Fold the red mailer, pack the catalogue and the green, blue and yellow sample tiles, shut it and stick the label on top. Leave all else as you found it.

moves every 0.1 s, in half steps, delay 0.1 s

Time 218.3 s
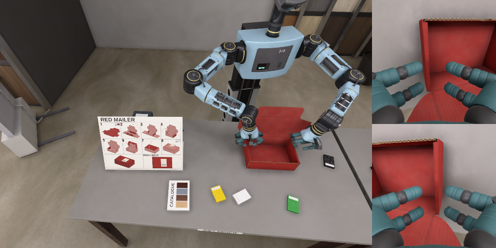C550 R585721397523597498403523509029t519477609i519523609m481523609r481477609e510653442 L645721392476597502403476509030t519523609i519477609m481477609r481523609e708660450

hold
hold
hold
Lt500505507i500495507m500495507r500505507
Lt500518518i500482518m500482518r500518518
Lt500531521i500467521m500467521r500533521
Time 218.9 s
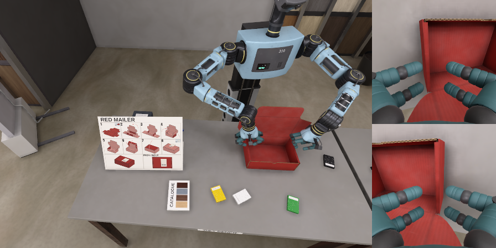C550 R585721397524597498403524509029t519477609i519523609m481523609r481477609e510653442 L645721392476597502403476509032t519524611i519476610m481476611r481524611e708660450

Lt500534514i500467515m500467515r500533515
Li500473506m500473506r500527506
Lt500512501
Lt500505500
hold
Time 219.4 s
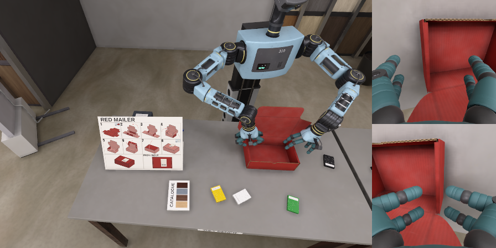C550 R585721397524597498403524509029t519477609i519523609m481523609r481477609e510653442 L645721392476597502403476509111t519564632i519436631m481436631r481564632e708660450

Rt500499501
Rt500495507i500505507m500505507r500495507
Rt500482518i500519518m500518518r500482518
Rt500469520i500533521m500533521r500467521
Rt500466514i500533515m500533515r500467515
Ri500527506m500527506r500473506
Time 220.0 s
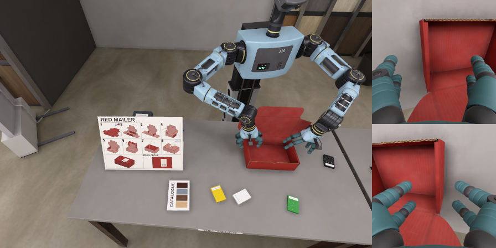C550 R585721397524597498403524509077t519453629i519546628m481546628r481454628e510653442 L645721392476597502403476509112t519566631i519434631m481434631r481566631e708660450

Rt500489501
Rt500495500
hold
R498500504498496501500 L508498504499498498500
R483498504495468506500 L543496499500490490500
R466496504492434513500 L584494498501480480500
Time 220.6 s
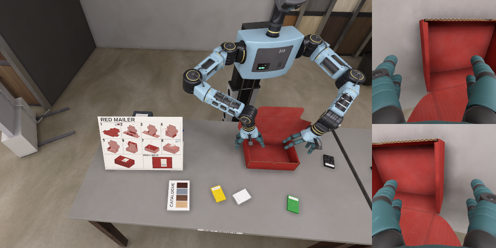C550 R585721397524597498403524508112t519434631i519566631m481566631r481434631e510653442 L645721392476597502403476509112t519566631i519434631m481434631r481566631e708660450

R455492505490408517500e501484497 L614492497501472473500
R450492505491398518500 L625492501501470470500
R450492505489398520500 L624494511501470473500
R447492505489398520500 L620494526501470477500e552482537
R449492506489396520500 L611496545501472484500e560484548
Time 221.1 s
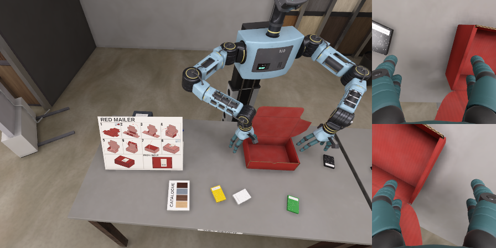C550 R576720398513599503414513451112t519434631i519566631m481566631r481434631e509650443 L667720392492600500401492491112t519566631i519434631m481434631r481566631e716657454

R449492506489396520500 L601496562500472490500e568486563
R447492507492396513500 L587498581501476494500e570488573
R446492506496396508500 L571500597501478497500e569488583
R444494507498394504500 L550498609502484499500
R446494506498394501500 L530496618502488499500
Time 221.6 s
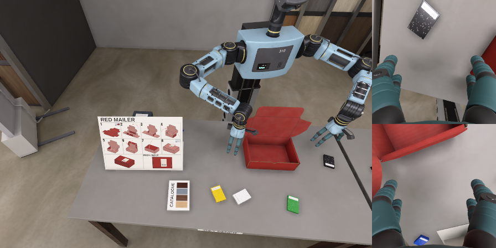C550 R564718399501600500470500404112t519434631i519566631m481566631r481434631e505648447 L688720405500600499404500472112t519566631i519434631m481434631r481566631e730654469

R445494504500394500500 L510494624503492501500
R445492504500394500500 L492492627
R443492505500394500500 L474490625503502501500
R447494505500400500500 L463488615503508501500
R462496504500428500500 L467488583
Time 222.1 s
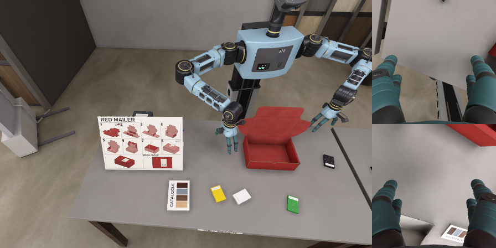C550 R553717399501600500546500411112t519434631i519566631m481566631r481434631e500648454 L690718430500600499406500466112t519566631i519434631m481434631r481566631e740652488

L480494545503506501500
hold
hold
hold
hold
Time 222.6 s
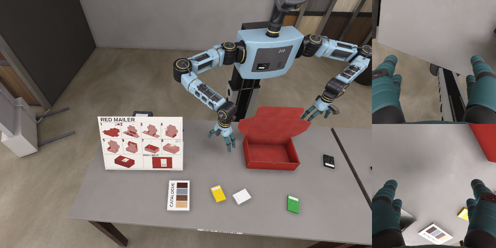C550 R548717399501600500571500430112t519434631i519566631m481566631r481434631e498648457 L686717440500600500405500470112t519566631i519434631m481434631r481566631e741651492

L499498503 B497498497
B490490490
B479480479
B468471468
B459465460
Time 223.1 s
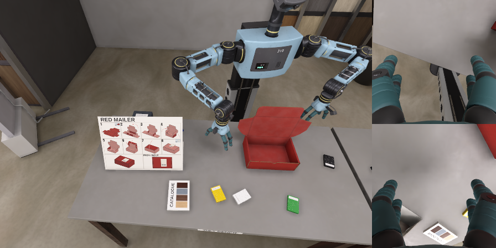C550 R542716404500600501569501428112t519434631i519566631m481566631r481434631e492648464 L681718440499600501404499472112t519566631i519434631m481434631r481566631e736651492

B454461457
B454460456
B457463459
B464468464
B473476474
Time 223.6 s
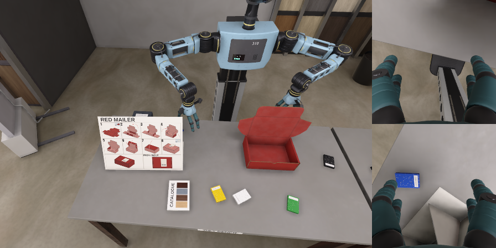C550 R502717438501600500557499418112t519434631i519566631m481566631r481434631e464648502 L645716453500600500401500487112t519566631i519434631m481434631r481566631e709651494

B485486484
hold
hold
hold
hold
